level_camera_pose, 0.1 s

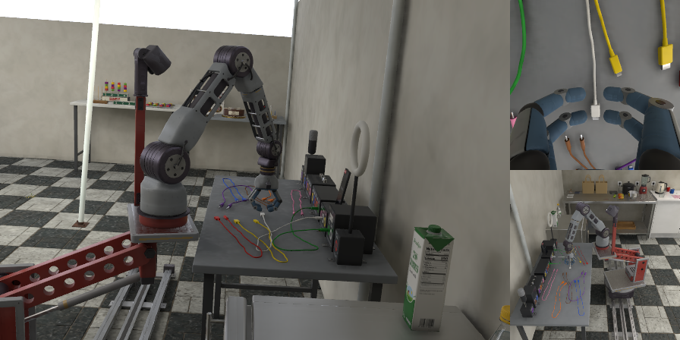R 76 586 1930, 0 100 -1, -100 0 -9, 22, tips 18 -19 131, 18 19 130, -18 20 131, -18 -19 131. Base. Camera 1420, 1 21 98, 100 -7 0
R519647733500600499400500491022t500500500i500500500m500500500r500500500 B500500500

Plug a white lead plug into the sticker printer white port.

R519647732500600500400500491022m500501500r500499500
